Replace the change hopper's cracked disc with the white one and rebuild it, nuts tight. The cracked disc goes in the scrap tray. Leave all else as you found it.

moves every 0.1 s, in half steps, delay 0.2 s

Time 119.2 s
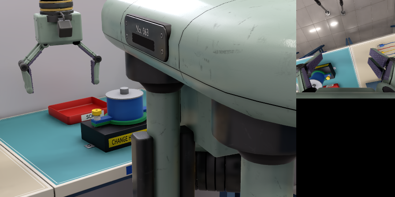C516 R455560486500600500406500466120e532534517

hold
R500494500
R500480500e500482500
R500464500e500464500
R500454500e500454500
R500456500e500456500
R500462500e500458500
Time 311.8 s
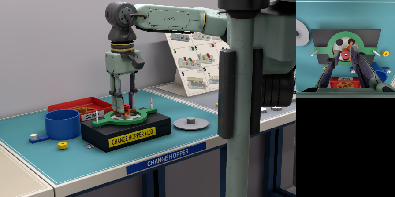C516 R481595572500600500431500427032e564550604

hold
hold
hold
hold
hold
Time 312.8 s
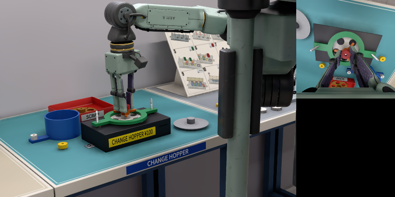C516 R481595572500600500415500447023e564546603

R499500502500618500500
R499500502502620501500e506480494
R499500502502618501500
R499500502502618501500e502502501
R499500502502622501500e500500500
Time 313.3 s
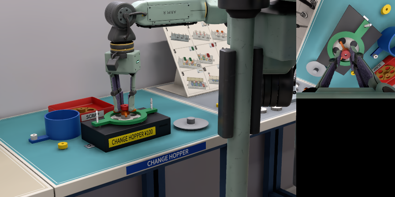C516 R481595572500600500415500552023e566537600

R499500502502620501500e501506503
R499500502502620501500e503496499
R499500502502618501500e502502501
R501500503502618501500e504494498
R501500503502622501500e503498499
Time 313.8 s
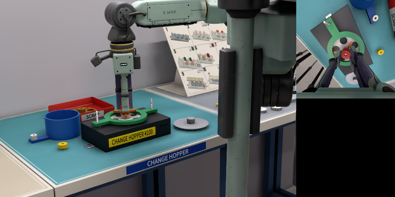C516 R481595572500600500510500600023e566538601

R502500501502620501500e502492497
R502500501502620501500e500502500
R502500501502618501500e501496498
R502500501500620500500e500500500
R502500501500622500500e500498500
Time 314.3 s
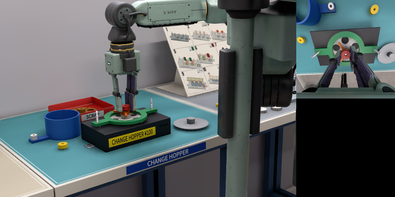C516 R480595572500600500594500534023e566537600

R502500501500620500500e498510503
R502500501500620500500
R500500500500610500500e504470489
R500500500500570500500
hold
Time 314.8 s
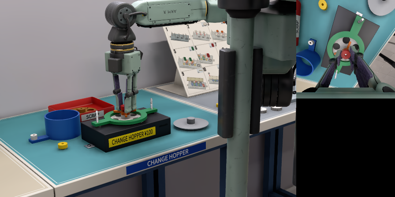C516 R481595572500600500573500431023e567535599

hold
hold
R500500500500500500510
R500500500500500500509
hold
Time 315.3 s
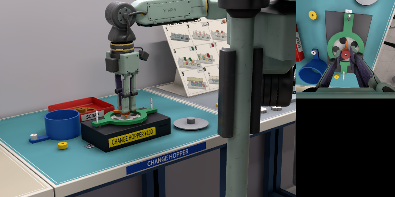C516 R481595572500600500564500424025e567534599

hold
R500500500500474500500
R500500500500430500500
R500502500500398500500
R500502500500386500500e491548516
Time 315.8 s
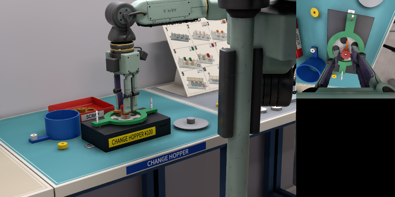C516 R481595572500600500581500441032e566536600

R500500500500388500500
R500500500500386500500
R500500500500386500500
R500500500501386498500
R500500500500386500500e497504501
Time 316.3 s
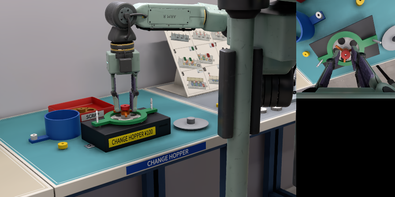C516 R481596572500600500591500541032e565547603

R500500500500388500500
R500500500500384500500e503494499
R498500499500386500500
R500500500500386500500e500500500
R500500500500386500500e503494499
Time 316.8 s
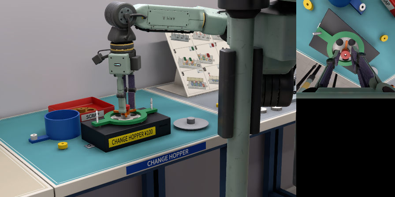C516 R481595572500600500507500600032e564549604

R502500501500388500500
R500500500500386500500e501496498
R500502500500386500500
R500500500500388500500e500500500
R500500500500386500500e503494499
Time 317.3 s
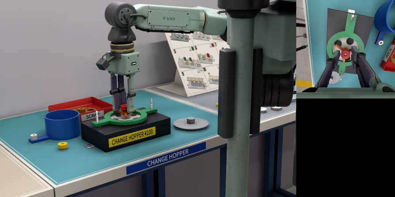C516 R481596572500600500416500555032e564549604

R500500500500388500500
R500500500500388500500e501494498
R500500500500386500500
R500498500501386498500e500496500
R498500499500386500500e498496499
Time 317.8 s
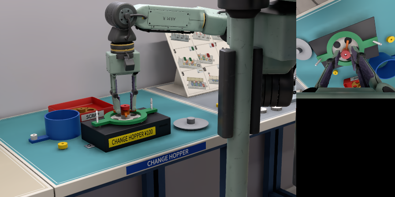C516 R481595572500600500412500453032e564549604

R500500500500386500500
R500500500500388500500
R500502500500410500468
R500500500500456500500
hold
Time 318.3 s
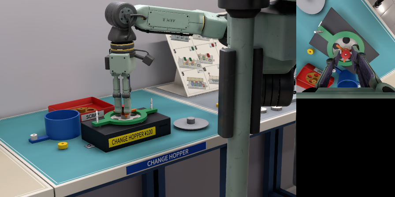C516 R481596572500600500491500400032e563553605

hold
hold
hold
R500500500
hold
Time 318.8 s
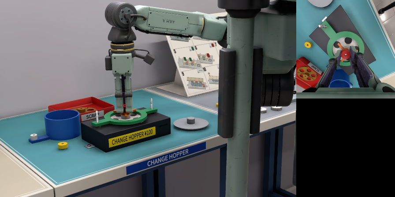C516 R481595572500600500496500400023e563554605

hold
hold
R500500500500548500500
R500500500500594500500
R500500500500614500500
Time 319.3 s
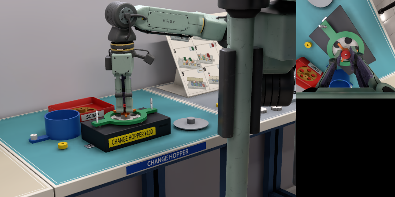C516 R481595572500600500483500402023e563553605

R500500500500612500500
R500500500500612500500
R500500500500612500500e508454486
R500500500500616500500
R499500502500614500500e505464487
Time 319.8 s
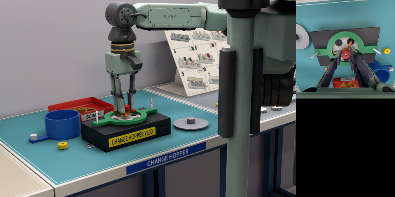C516 R481596572500600500406500467023e566542602

R499500502500612500500e500490496
R499500502500614500500e498498499
R499500502500614500500e501504503
R499500502500614500500e500498500
R499500502500614500500e499504502
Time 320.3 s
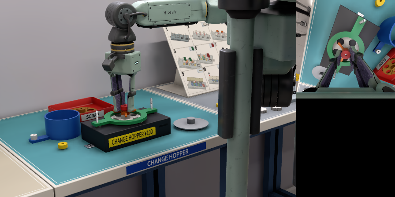C516 R481596572500600500425500566023e566538601

R499500502500614500500e501494498
R499500502500616500500e499504502
R499500502500614500500e498498499
R501500503500614500500e501506503
R501500503500612500500e503498499
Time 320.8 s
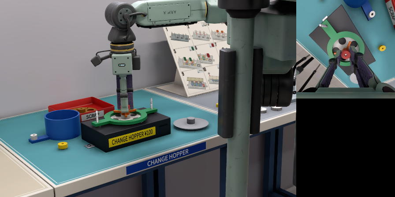C516 R481596572500600500523500597023e566537600

R502500501500614500500e501508503
R502500501500616500500e501498498
R502500501500616500500e503498499
R502500501502614501500e501496498
R502500501502614501500e499506502
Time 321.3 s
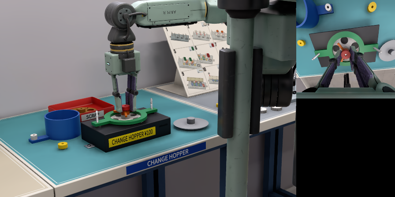C516 R480596572500600500596500528023e566537600

R500500500500618500500e500498500
R500500500498618499500
R501500498500610500500
R500500500502570501500
Re504496498
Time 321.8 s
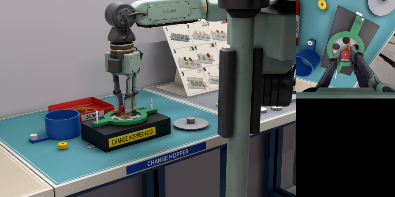C516 R481596572500600500573500432024e567533599

hold
hold
R500500500500502500512
hold
hold
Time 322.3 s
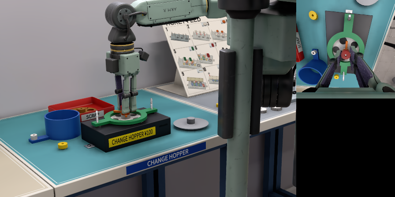C516 R481596572500600501565500424024e567532598

hold
R500496500
R500482500
R497468501500496500540
R477460503500476500540
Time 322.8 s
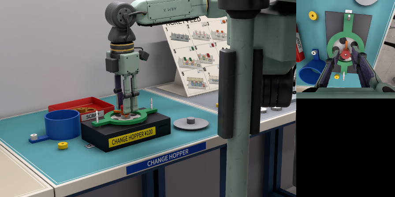C516 R481594572500600501564500423035e567532598

R454464508498452499540
R418484515498428499540
R393508522500414500540
R379520523502408501540
R377524522502406501540
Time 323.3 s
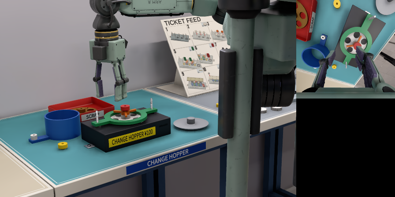C516 R464588575500600500593499464067e551535599

R384532521502406501540
R396538521501408503500
R430542513501422503500
R466540506501440503500
R487524502502466504500
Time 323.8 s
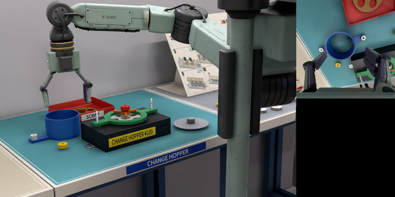C516 R436597580501600499589499545111e525547594

hold
hold
hold
R499510502500500500500
R500518500
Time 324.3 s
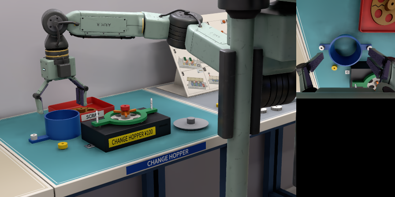C516 R435600580500600500581500558116e524548594

R500528500
R500534500
R498532499
R500524500
R500514500
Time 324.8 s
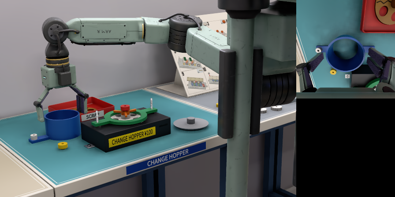C516 R435607580500600500581500558116e524552595

hold
hold
R500500500500498500477
hold
hold
hold
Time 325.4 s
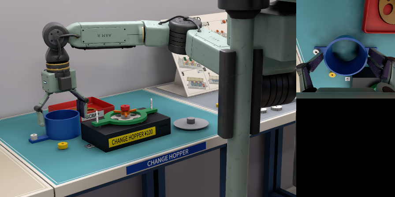C516 R435609580500600500581500559113e524553595

hold
hold
hold
R500500500500500500493
R500498500500500500504
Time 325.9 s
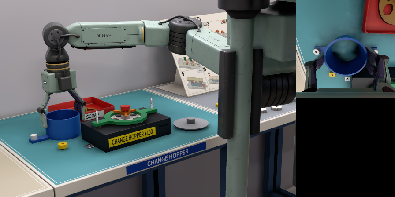C516 R435609580500600500581500559099e524553595

R500488500
R500476500
R501462498e499488497
R503454499e498486496
R507446500
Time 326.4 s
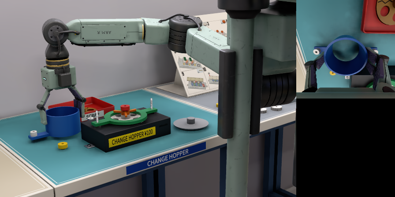C516 R435604580500600500581500559098e524551595

R514440496
R524436495500502500500
R532440493
R541446493
R549454491
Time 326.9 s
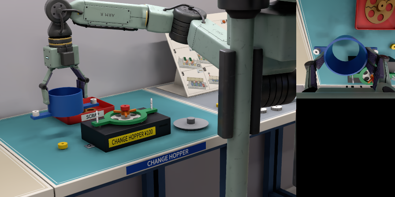C516 R440588579499600500581500558098e528543595

R557464489
R564472486
R567480488499500497500
R570488487
R568494486
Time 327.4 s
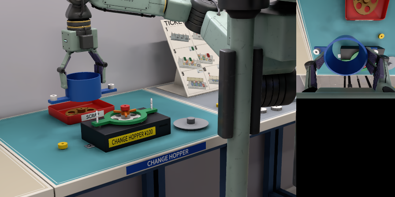C516 R456579576499600501581500558098e541538598

R568498486
R569502489e558510512
R564508488
R554514490
R544518491
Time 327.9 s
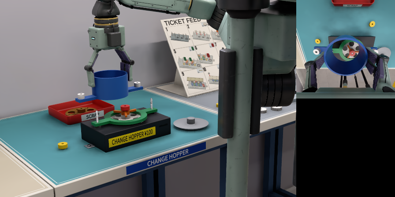C516 R474579573500600501581500558098e557539601

R526520494
R511520497
R503512499
hold
hold
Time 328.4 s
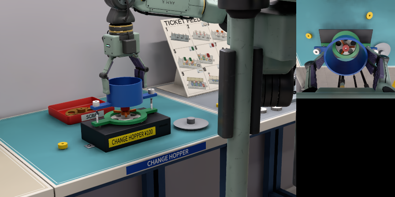C516 R480584571500600500581500558098e563541602

R499504502
R499510502
R501512503
R502512501
R500512500499500502500
R500510500
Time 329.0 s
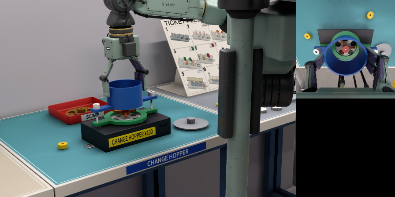C516 R481586572500600500581500559098e564542602

R500506500
hold
hold
hold
R500506500
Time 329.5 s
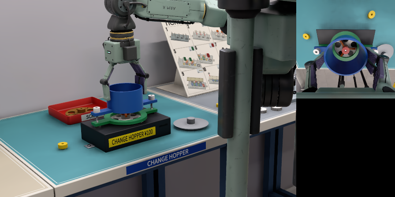C516 R481588572500600500581500559098e564543602

R500512500
R500516500
R500518500
R500516500
R500512500
hold
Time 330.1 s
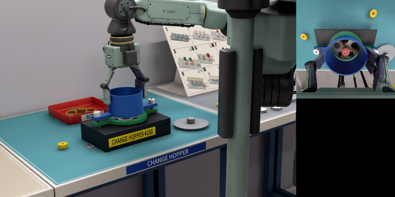C516 R481592572500600500581500559098e564545603

R500502500
hold
hold
R502500501500500500517
hold
hold
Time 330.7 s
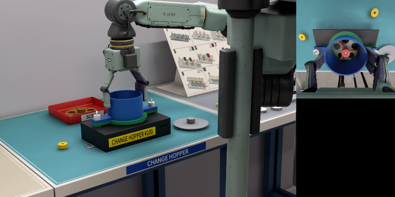C516 R480593572500600500581500559098e564546603

hold
hold
hold
R500490500
R500468500
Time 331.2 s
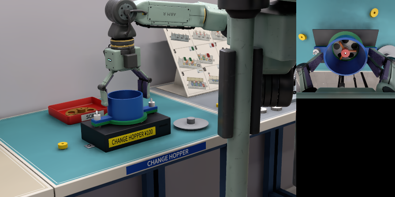C516 R481593572500600500581500559116e565546603

R500448507500490500500
R500436523500476500500
R504446553500460500500e513480494
R507470592500446500500e525490496
R510492614500438500460e528502500
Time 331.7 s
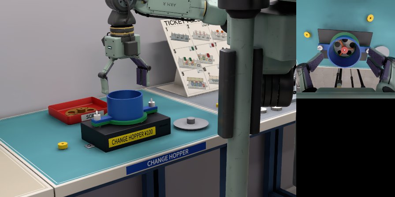C516 R481581576500600500573500568116e566541602

R512510624501436498460e527498497
R510534614501436498460e520512502
R507562592502436501460e515542511
R505590563502436501460
R503604527502438501460
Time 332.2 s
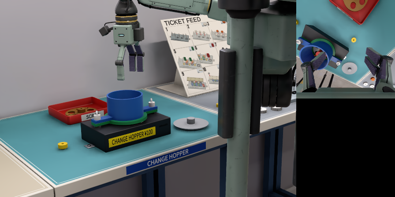C516 R483583605500600499523501597098e572545602

R499598506502440501460
R498574499502450501461
R501542498502468501500
R500516500500486500500
hold
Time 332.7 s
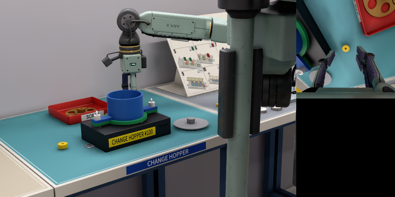C516 R484606611500600500471500596052e574558605

hold
hold
R498512499
R498524499
R498532499
